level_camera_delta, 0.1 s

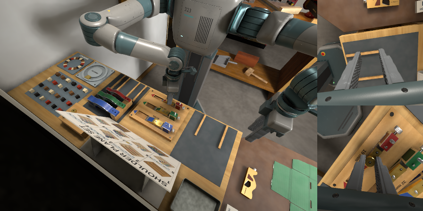R 77 596 464, 0 100 1, -3 1 -100, 21. L 363 480 224, 0 100 0, -53 0 -85, 40. Base. Camera 649, 3 81 58, 100 -3 0

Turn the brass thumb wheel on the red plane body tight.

R500500500499500500510 L500500500500500500500 B500500500
